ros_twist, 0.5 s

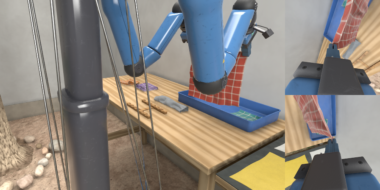R 585 -64 365, 61 20 -77, 76 14 64, 2. L 531 175 366, 64 8 -77, -75 -18 -64, 2. Base. Camera -291 -583 478, 52 79 -32, 84 -54 1

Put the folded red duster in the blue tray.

right_twist: {linear: {x: -0.039, y: 0.007, z: -0.020}, angular: {x: 0.00, y: 0.00, z: 0.23}}
right_gripper: {position: 0.000}
left_twist: {linear: {x: -0.095, y: 0.001, z: -0.020}, angular: {x: 0.00, y: 0.00, z: 0.25}}
left_gripper: {position: 0.000}
cmd_vel: {linear: {x: 0.000, y: 0.000}, angular: {z: 0.000}}
